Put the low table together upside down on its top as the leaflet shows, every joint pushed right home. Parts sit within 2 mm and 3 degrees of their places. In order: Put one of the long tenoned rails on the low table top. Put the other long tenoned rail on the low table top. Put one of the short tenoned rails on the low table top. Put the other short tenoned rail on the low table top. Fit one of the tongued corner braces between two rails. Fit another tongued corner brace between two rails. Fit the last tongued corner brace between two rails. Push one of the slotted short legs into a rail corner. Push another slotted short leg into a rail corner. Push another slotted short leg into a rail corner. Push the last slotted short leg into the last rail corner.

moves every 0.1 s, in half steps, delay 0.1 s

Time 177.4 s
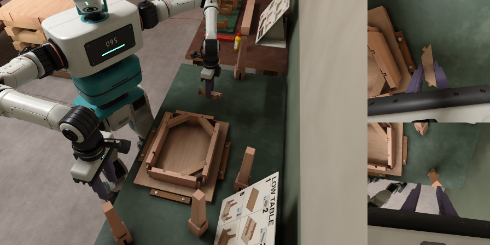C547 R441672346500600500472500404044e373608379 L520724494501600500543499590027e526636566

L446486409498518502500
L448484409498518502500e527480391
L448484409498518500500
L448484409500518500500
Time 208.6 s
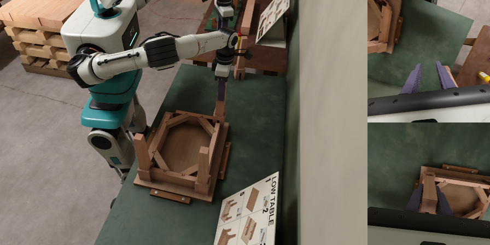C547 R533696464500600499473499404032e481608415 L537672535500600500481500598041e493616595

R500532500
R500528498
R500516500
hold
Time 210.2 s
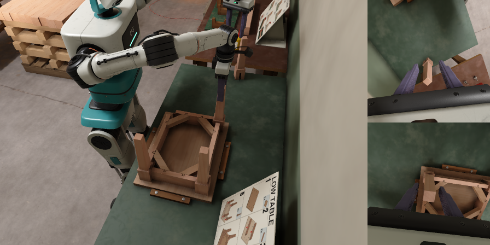C547 R533687464501600499473499404059e478603414 L558673553499600500412500548059e495616592

R518428469 L554514549502438500500
R526450449502500502500 L550520544502440500500
R527474447 L537524532500456498500
R520492461 L523526519500474498500
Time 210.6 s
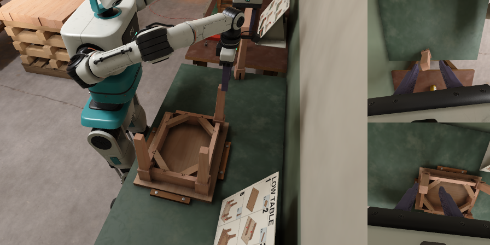C547 R537672456500600500473500404059e476601412 L569677563499600500400499504059e499619586

R511500481 L512516509
L504506502502498498500
hold
hold
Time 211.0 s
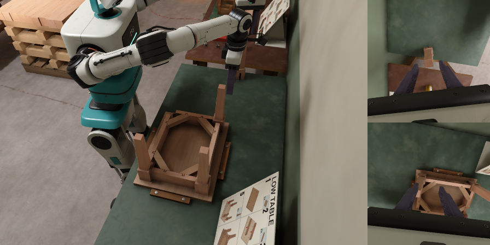C547 R539672452500600500473500404059e476602411 L571680565500600500400500497059e499620586

L500514502
L500532502
L500546500
L500552498
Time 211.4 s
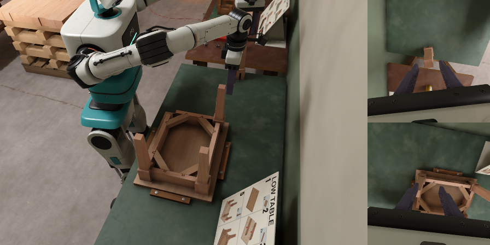C547 R539672452500600499473499404059e476602411 L571686565500600500400500497059e500623587

L500556500
L500556500
L500556500e500520506
L500554500498500498482e500516508
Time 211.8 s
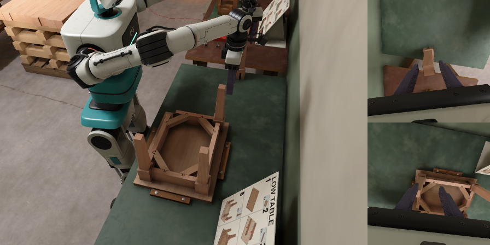C547 R539672452500600499473500404059e476602411 L571698565500600501400500497059e500628588

L502546500
L500538500500500500500
L500520498
hold
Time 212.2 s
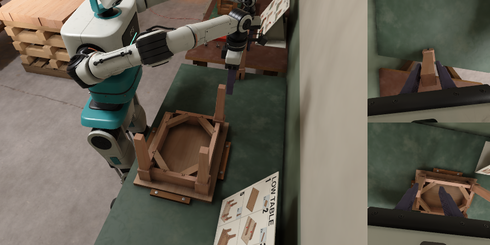C547 R539672452500600499473499404059e476602411 L571706565500600500400500497041e500631588

hold
L500500500500500500460
hold
hold
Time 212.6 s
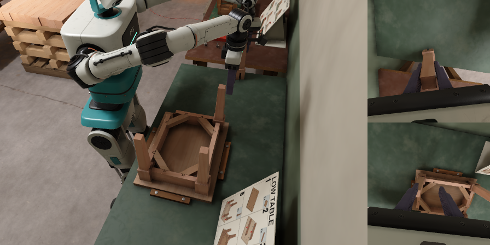C547 R539672452500600499473500404059e476602411 L571706565500600500400500497032e500631588

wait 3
L490484492
L475468479500502500500
L454458458500504500500
R498498500 L433458441498506500500
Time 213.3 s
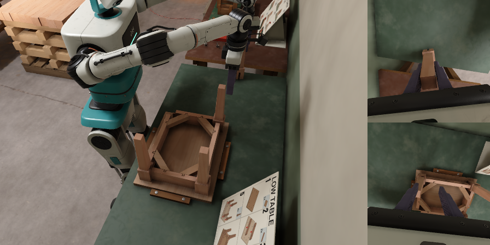C547 R539672452500600499473499404059e476602411 L568702562501600500400501498032e498627592

L423464430498508500500
L419470428500508502500
L419474426500508502500
L419476426498508502500
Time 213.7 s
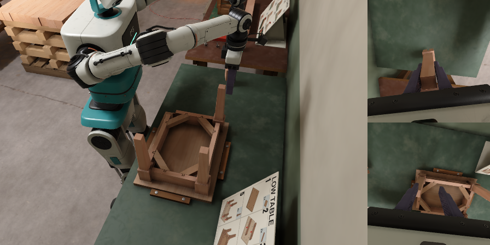C547 R539672452500600500473500404059e476602411 L551695547501600501400501503032e494622597

L417478426498508502500e498478494
L417478426500508502500e503474486
L420478424500508502500e507478478
L420478424500506502500e509480474
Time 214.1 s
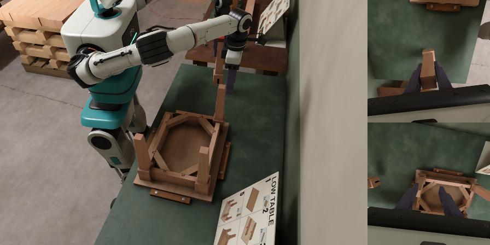C547 R539672452500600499473499404059e476602411 L531690529501600500401501510032e494618595

L419478426500508502500e512478469
L417478426498508502500e512476463
L419478426498508500500e512476457
L419480428500508500500e515476445
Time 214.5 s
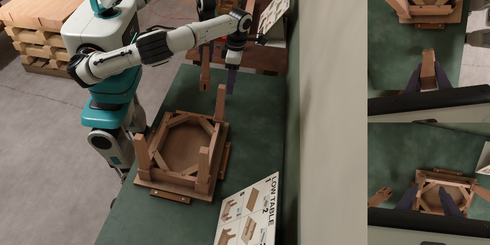C547 R539672452500600499473499404059e476602411 L515686515501600500401501515032e497613586

L419480426500508502500e513472441
L419480426500508502500
L419480426498508500500
L419482426498508500500
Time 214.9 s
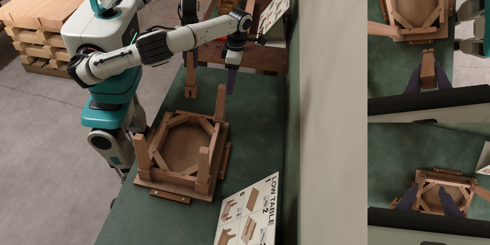C547 R539672452500600499473499404059e476602411 L497681499501600500402501521032e499606571

L417490428500508502500
L423496430500506502500
L443508445498504500500
L464518466498504500500
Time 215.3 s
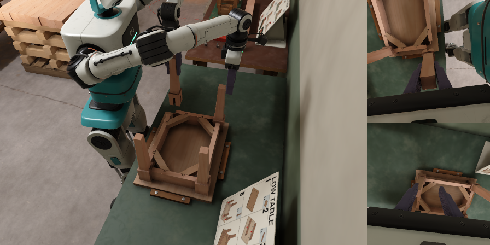C547 R539672452500600499473499404059e476602411 L480680483500600500403500526032e499603554

L483514487
hold
L500500500
hold
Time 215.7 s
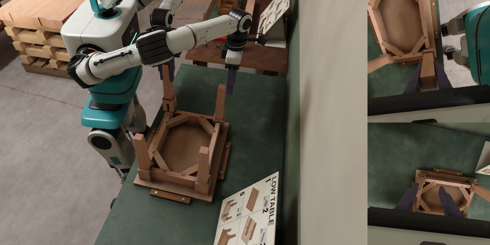C547 R539672452500600499473499404059e476602411 L477682481500600500404500527032e499604552

L500500500
L500506500
L500512500
L500516500
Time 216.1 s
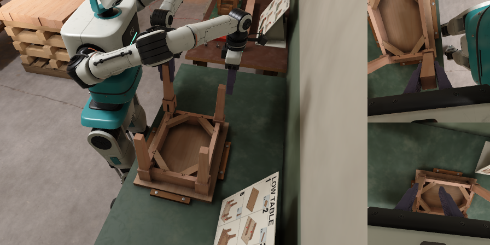C547 R539672452500600499473500404059e476602411 L477685481500600500404500527032e500604551

L500516498
L500516496
L502516496
L502516496e500500492
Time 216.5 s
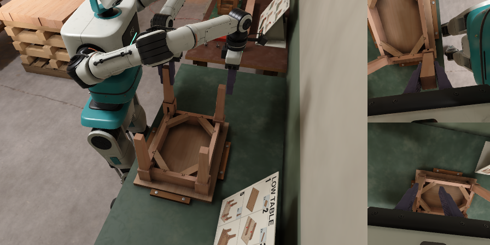C547 R539672452500600499473500404059e476602411 L477688480500600500404500527032e500606550

L502516498
L500516498
L500518500500500500500
L500522500
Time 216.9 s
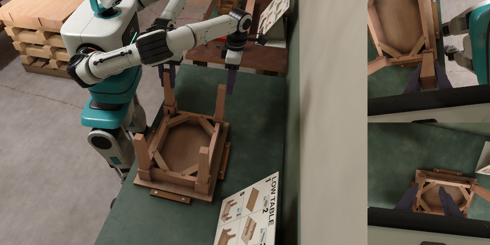C547 R539672452500600499473499404059e476602411 L477692480501600500404500527032e501607549

L500528500
L500532500
L500530500
L500528500
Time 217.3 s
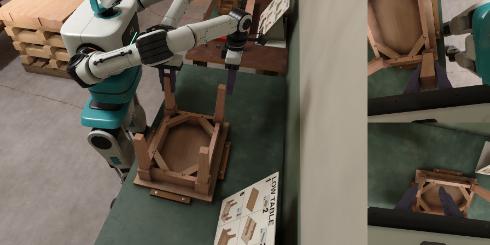C547 R539672452500600499473499404059e476602411 L477699480500600500404500527032e502610547

L500524500
L498514500
hold
hold
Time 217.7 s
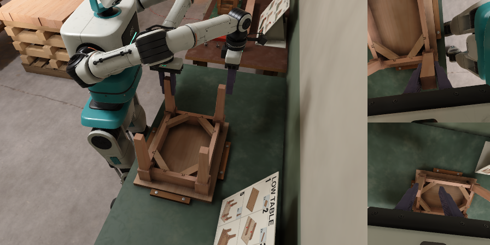C547 R539672452500600499473499404059e476602411 L477701480501600500404501527032e502611547

hold
R511496482 L500508500500500500523
R524492463 L500504500500500500527
R539490440
R550486422 L500500500
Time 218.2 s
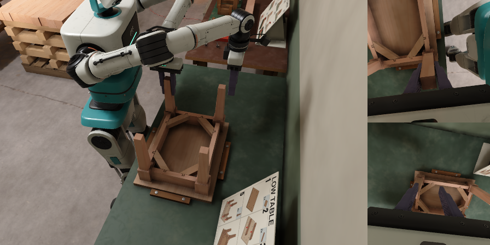C547 R544671445500600500473500404059e477603410 L477701480501600500404501527032e502611547

R554484414 L500484500
R552484418 L500460500
R541486434 L500428500
R528490455 L500408506
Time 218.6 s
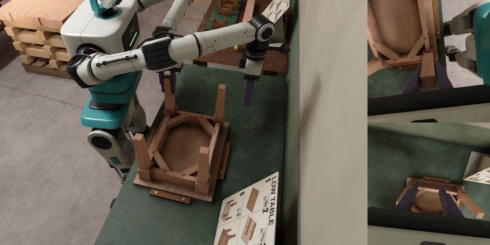C547 R554667427500600500473500404059e481609414 L477692480501600500404501527059e501608549

R515496477 L503408524
L508418548e483464561
L510438575e484476583
L512456591e483490597
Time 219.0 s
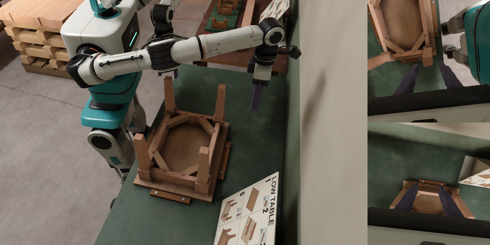C547 R556667424500600500473500404059e482611416 L478676487501600500404501527059e498600562

L513466597
L514470593
L510476575
L506484552
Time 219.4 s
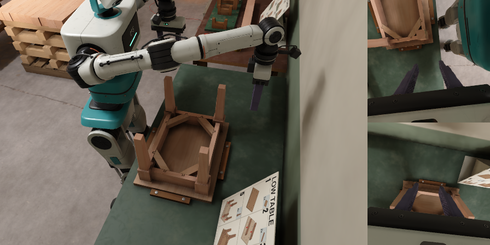C547 R556667425500600499473499404059e482611416 L481668507501600499404501527059e493602583

L503492528
hold
hold
hold
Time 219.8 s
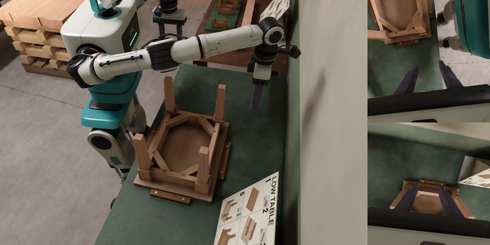C547 R556667424500600499473499404059e482611416 L482667512501600500404501527059e492602586

hold
hold
hold
hold
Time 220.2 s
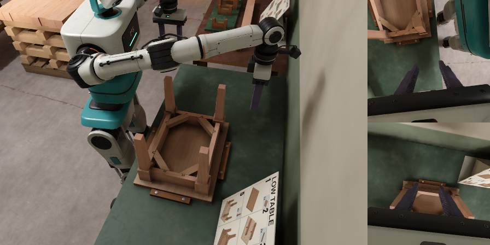C547 R556667425500600499473499404059e482611416 L482667512501600500404501527059e492602586

hold
hold
hold
hold
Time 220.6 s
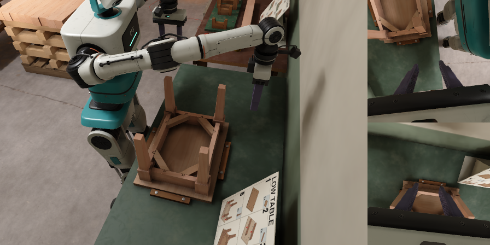C547 R556667425500600499473499404059e482611416 L482667512501600500404501527059e492602586

done
